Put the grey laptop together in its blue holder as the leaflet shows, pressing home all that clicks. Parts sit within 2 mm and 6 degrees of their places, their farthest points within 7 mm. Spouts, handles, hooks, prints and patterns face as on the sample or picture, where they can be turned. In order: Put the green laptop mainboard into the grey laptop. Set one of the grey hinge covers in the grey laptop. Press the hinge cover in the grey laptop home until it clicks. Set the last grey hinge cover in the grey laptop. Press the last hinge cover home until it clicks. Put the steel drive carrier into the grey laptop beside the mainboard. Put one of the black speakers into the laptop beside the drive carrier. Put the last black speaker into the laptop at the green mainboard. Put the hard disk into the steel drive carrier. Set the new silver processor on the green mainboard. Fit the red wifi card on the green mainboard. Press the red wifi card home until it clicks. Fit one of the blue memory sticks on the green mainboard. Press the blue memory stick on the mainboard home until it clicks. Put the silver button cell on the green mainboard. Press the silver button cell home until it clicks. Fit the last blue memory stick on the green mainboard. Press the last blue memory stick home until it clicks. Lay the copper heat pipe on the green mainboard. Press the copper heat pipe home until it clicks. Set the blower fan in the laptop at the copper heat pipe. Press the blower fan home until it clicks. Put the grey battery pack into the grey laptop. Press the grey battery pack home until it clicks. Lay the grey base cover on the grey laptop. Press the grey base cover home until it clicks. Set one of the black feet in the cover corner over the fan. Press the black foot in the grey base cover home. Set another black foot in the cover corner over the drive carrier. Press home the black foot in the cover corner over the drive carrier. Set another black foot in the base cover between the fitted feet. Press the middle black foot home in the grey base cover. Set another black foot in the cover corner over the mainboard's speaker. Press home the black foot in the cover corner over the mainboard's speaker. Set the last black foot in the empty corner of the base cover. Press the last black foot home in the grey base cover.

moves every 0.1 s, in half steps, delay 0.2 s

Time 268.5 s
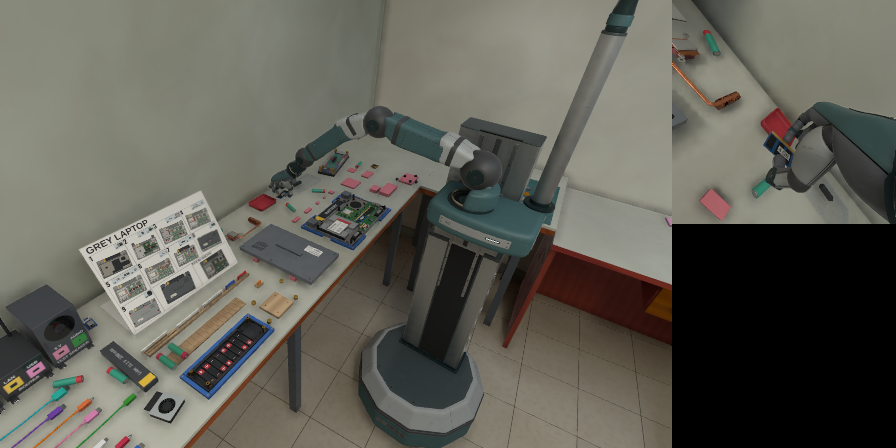C536 R455712591504600509410500543014t517526607i517565608m506545563e539607536

B436500491
B438500492
B444500492
B453500493
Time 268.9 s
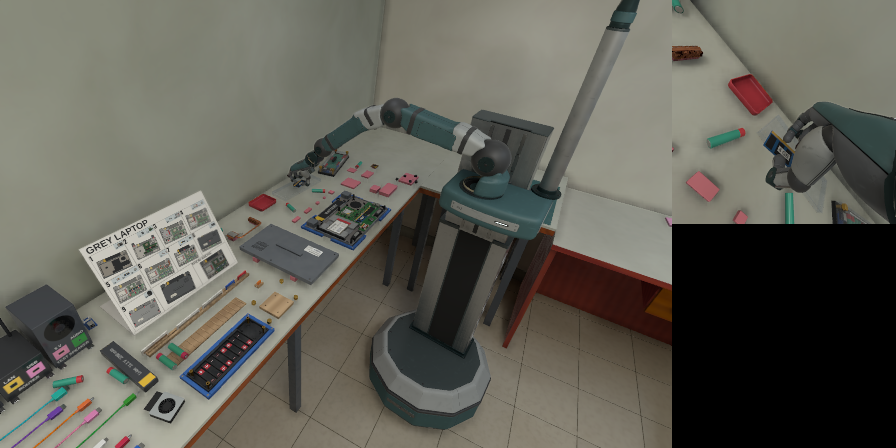C536 R472712616504600509411500545014t517526607i517565608m506545563e555607558

B463500495
B475500497
B489500498
hold
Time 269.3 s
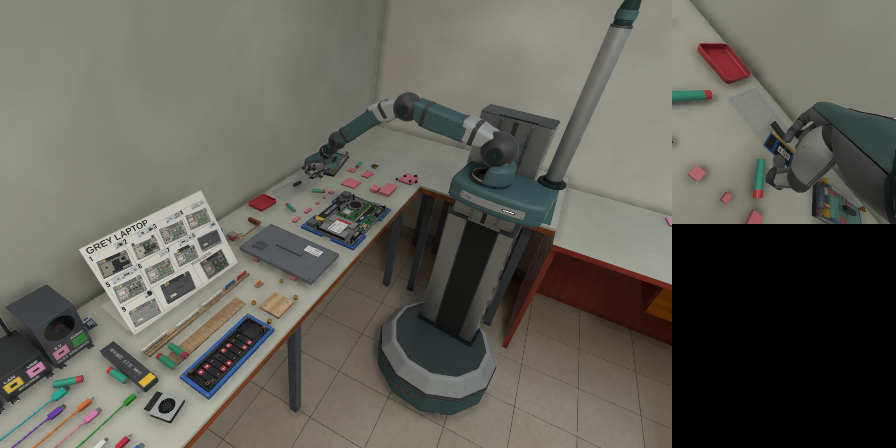C536 R485712633504600508411500547014t517526607i517565608m506545563e568608577

hold
hold
Rt498502499
hold
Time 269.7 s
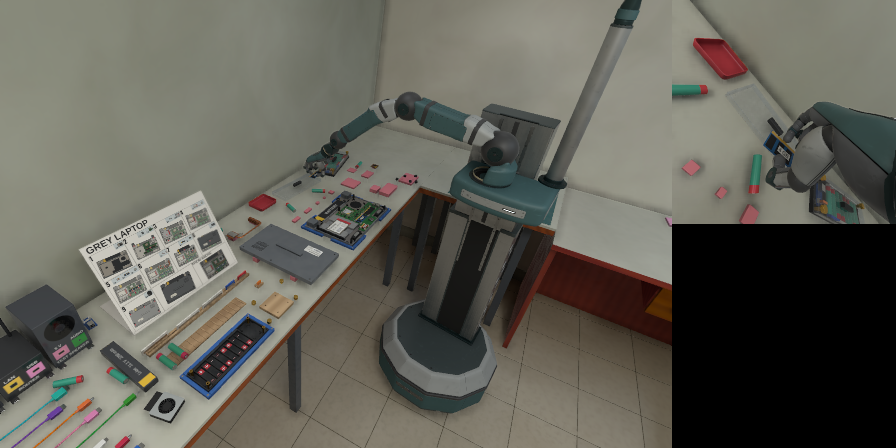C536 R486712635504600509412500547014t517526607i517565608m506545563e570608579

hold
hold
hold
R524500486
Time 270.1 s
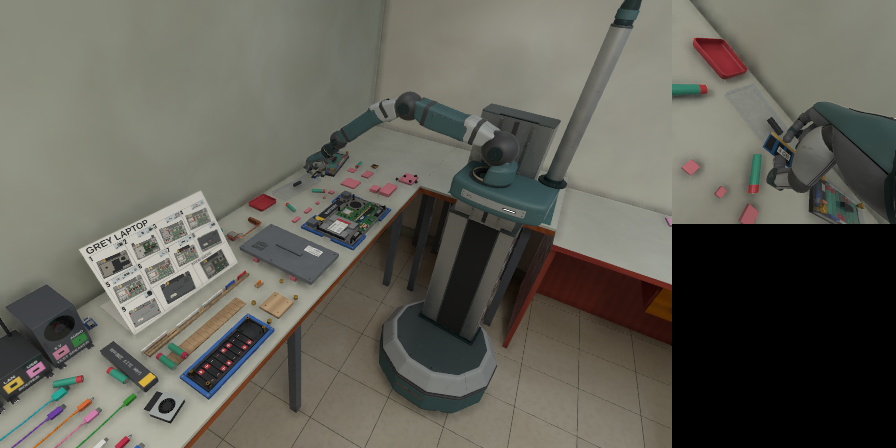C536 R486712635504600508412500547014t516526607i517565608m506545563e570608579

R547500470497502499500
R573498454
R587498445496504497500
R594500442496504497500
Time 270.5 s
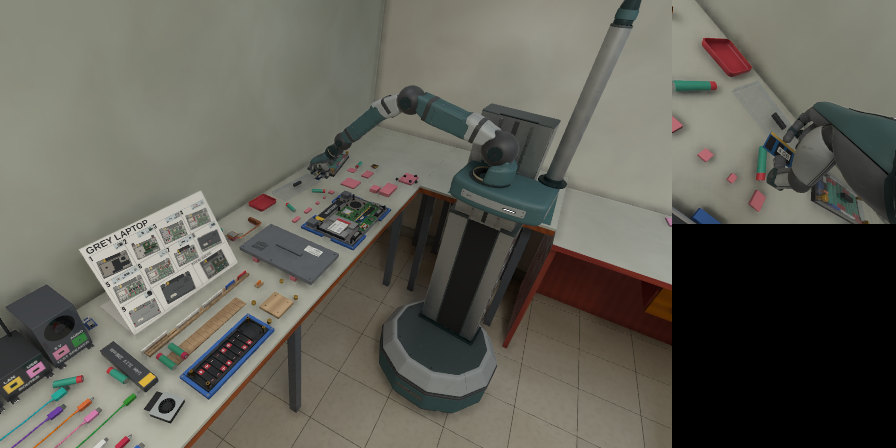C536 R492712631504600508412500548014t516526607i517565608m506545563e571602578

R596500441496504497500
R597500438496504497500
R595500439496504496500
R595502439496504496500
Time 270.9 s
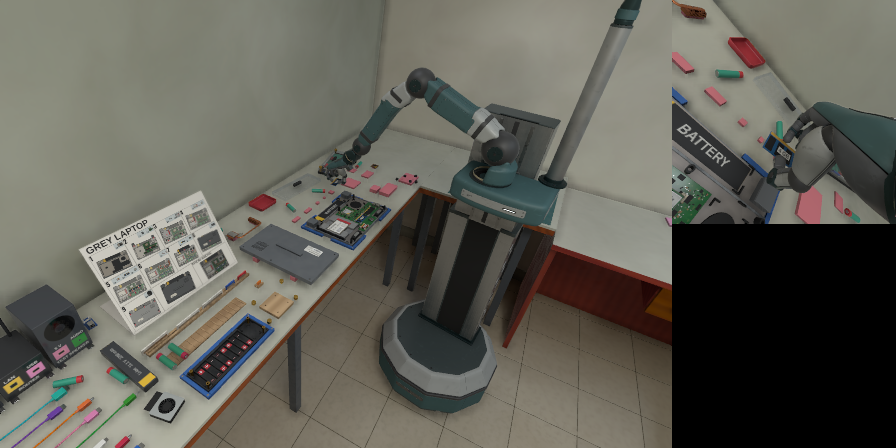C536 R512712618505600506413502550014t516526607i517565608m506545563e576587576

R596502441496504497500
R594506442496504497500
R592516443496504496500
R577540453496504497500
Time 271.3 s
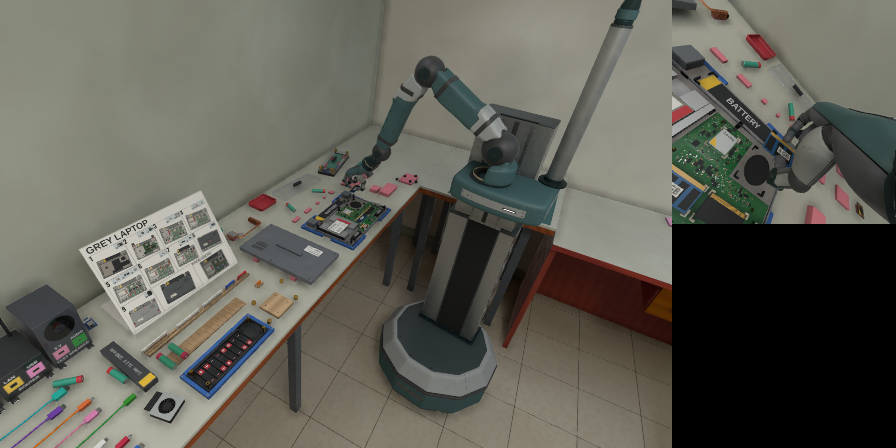C536 R533712605507600503415504552014t516526607i517565608m506545563e581577573

R560560463496504497500
R534562478
R513550491
R504528498
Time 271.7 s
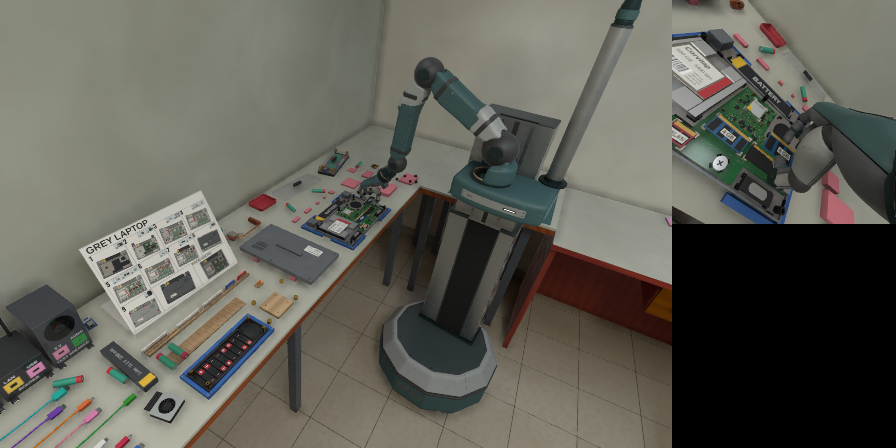C536 R548721596508600500416507554014t516526607i517565608m506545563e581578575

hold
hold
hold
R500500500
R500502500
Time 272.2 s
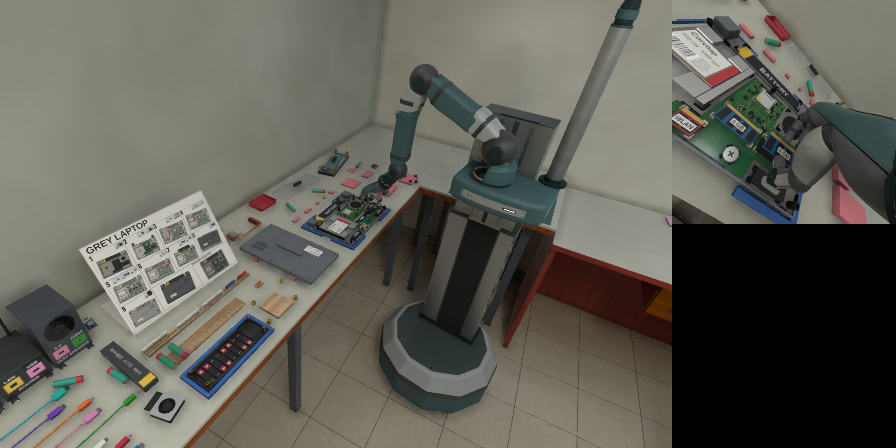C536 R548726595509600500416507554014t516526607i517565608m506545563e578584577

R499514503499502498500
R497526504
R498528501499500498500
R498520501
hold
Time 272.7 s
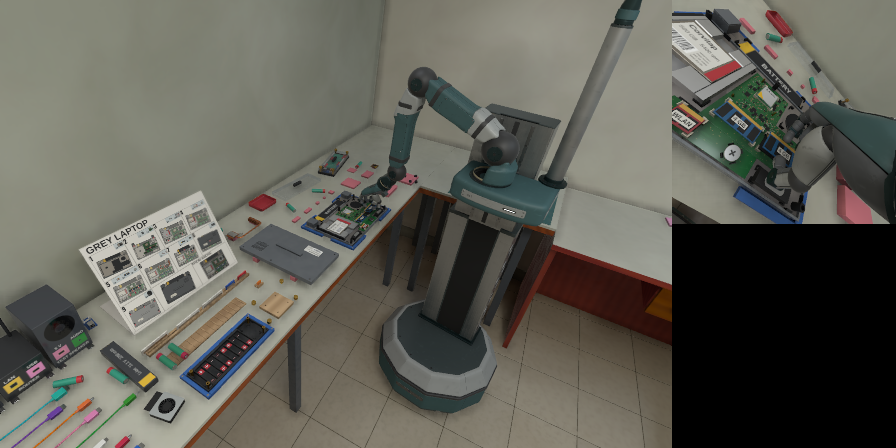C536 R548730596509600499417508555014t516526607i517565608m506545563e577586578

R500502500
hold
hold
Rt500502499i501497499
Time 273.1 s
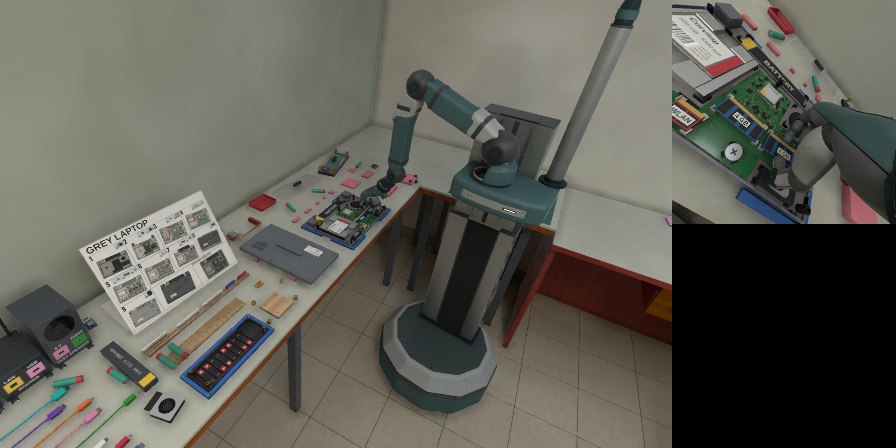C536 R548732596510600499417508554014t516526607i517565608m506545563e576589578

Rt501500500i500499500
Rt500498500i500502500
Rt499495500i499505500
Rt499494500i499508500m500499503
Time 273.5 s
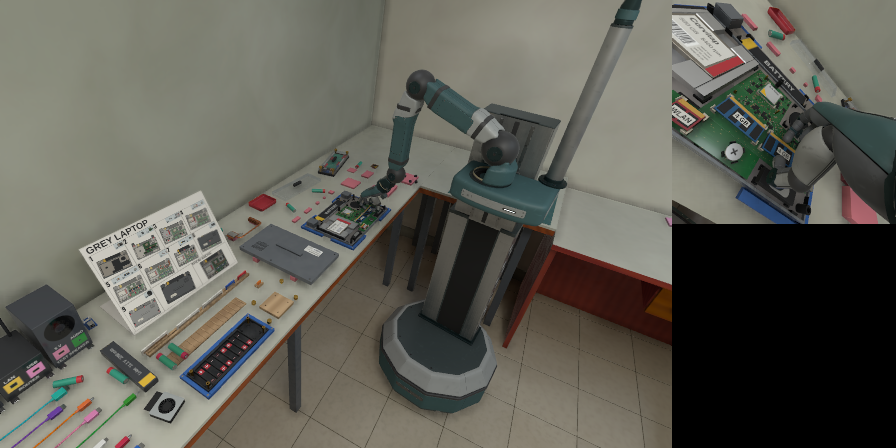C536 R548732596510600499417508554014t516526608i518565608m506545563e576589578

Rt500497500i499506500m500499507
Rt501500499m500498507
Rm500500506
Rm500500505
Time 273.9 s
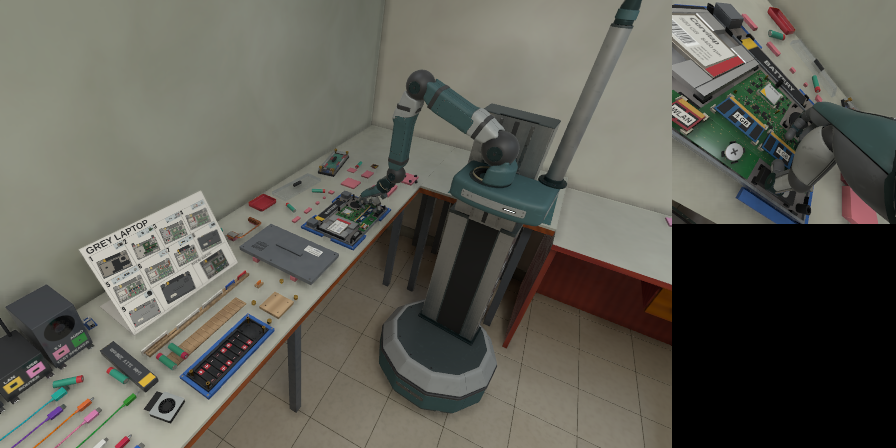C536 R548732596510600499417508554022t516520607i517572608m506544567e576589578

hold
hold
R500496500m500500501
R500490500t501505500i501495500
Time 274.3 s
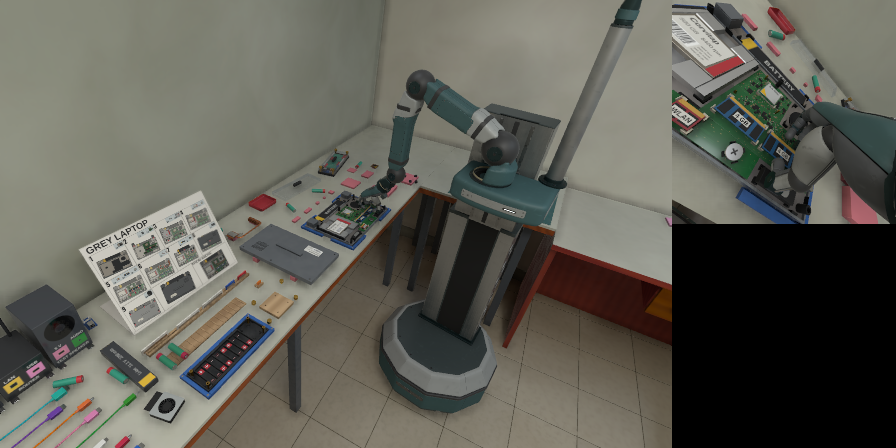C536 R548732596510600499417508554022t517521606i517573608m506543573e576589578

R500488500500502500500
R503488501i501495500
R503488501t500502500i500495500
R503490501i500495500
